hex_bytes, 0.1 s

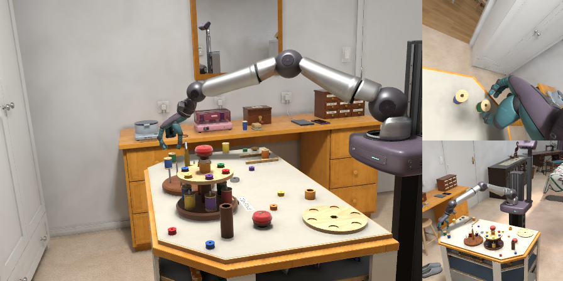R -172 350 1444, 1 100 0, -96 1 29, 42, tips 15 18 124, 24 75 125, 6 75 125, -10 40 66, -21 40 59. Base. Camera 432, -1 23 97, 100 5 0

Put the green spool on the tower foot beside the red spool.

7FE802839800800800901800800800800800800800800800800800800800800800800800800
